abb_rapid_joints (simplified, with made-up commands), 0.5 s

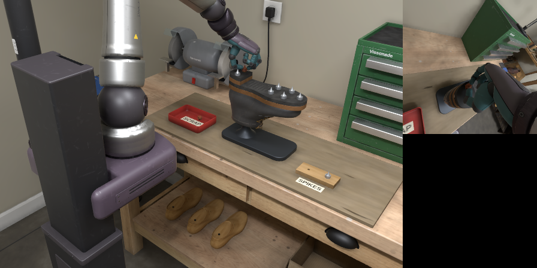R joints -38 24 -36 102 -25 37 70, 560 -1 241, -1 0 -100, 70 -71 -1, 4, tips 17 33 106, 18 60 108, 7 45 62, -10 42 56, -22 42 51. Torso joints 773. Base. Camera -453 -669 727, 66 55 -51, 65 -76 1
MoveAbsJ [-38.4,23.7,-36.0,102.4,-24.9,37.5,70.0], v10, fine, tool0;
g_MoveTo 4.5;
Set_thumb [17.3,33.0,105.7];
Set_index [18.1,60.1,108.0];
Set_middle [6.7,45.0,62.4];
Set_ring [-9.8,41.9,56.1];
Set_little [-21.9,41.9,50.7];
Set_torso [773.5];
Set_base [0.0,0.0,0.0];

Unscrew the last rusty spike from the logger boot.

MoveAbsJ [-36.8,46.4,-44.2,72.5,-2.6,88.0,115.3], v300, fine, tool0;
g_MoveTo 14.7;
Set_thumb [17.3,26.8,106.7];
Set_index [16.9,68.5,107.7];
Set_middle [6.7,43.6,72.4];
Set_ring [-9.8,40.3,64.0];
Set_little [-21.0,39.8,57.0];
